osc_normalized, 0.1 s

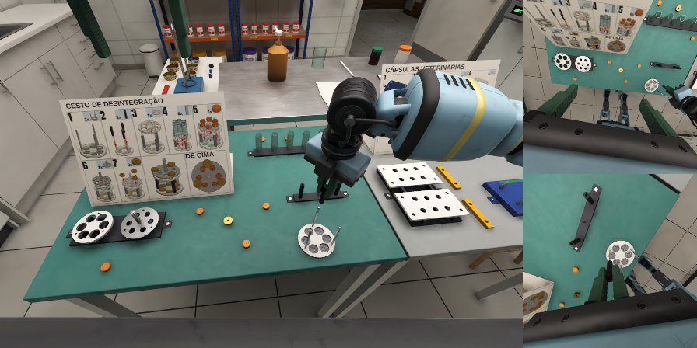R 442 -143 164, 0 0 -100, -71 -70 0, 11. L 480 172 446, 0 0 -100, 0 -100 0, 110. Base. Head 0 47. Camera 121 0 561, 68 0 -73, 0 -100 0

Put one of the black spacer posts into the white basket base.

[-0.002, 0.001, -0.013, 0.000, 0.000, 0.000, 1.00, 0.000, 0.000, 0.000, 0.000, 0.000, 0.000, -1.00, 0.000, 0.000, 0.000, 0.000, 0.000]
